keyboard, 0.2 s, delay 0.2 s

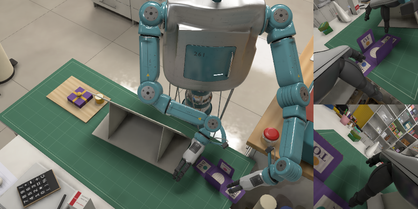R 112 1119 542, -25 93 -28, -63 -37 -68, 96, tips 14 -15 122, 21 106 124, 4 106 125. L 337 1129 503, -3 93 37, 90 -14 41, 96, tips 15 12 123, 21 -106 124, 4 -106 125. Base. Camera 1916, 0 78 62, 100 1 0

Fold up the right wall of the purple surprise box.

R> d1
